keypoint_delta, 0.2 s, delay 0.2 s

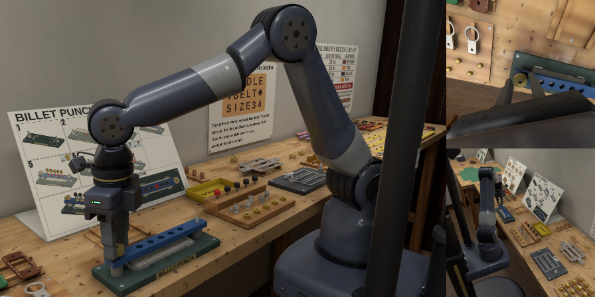R -179 342 597, 0 100 0, 20 0 98, 35. Base. Camera 413, 1 26 97, 100 -3 0

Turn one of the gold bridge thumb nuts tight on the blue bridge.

R500500500507499533493499468 B500500500
